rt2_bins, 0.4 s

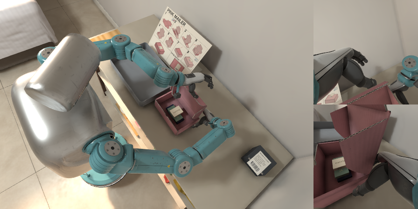R 575 -266 873, -41 34 -85, 76 64 -11, 87, tips 15 -4 125, 21 97 126, 4 97 125. L 577 -217 1114, 40 -49 -77, -88 4 -48, 62, tips 15 -8 124, 22 -86 126, 4 -85 126. Base. Camera 114 -394 1767, 32 32 -89, 81 -57 9

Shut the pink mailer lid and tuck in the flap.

0 128 128 128 128 128 128 26 128 128 128 128 128 128 128 128 128 129 129 128 128 128 128 90 128 128 128 128 128 128 128 128 128 128 128 128
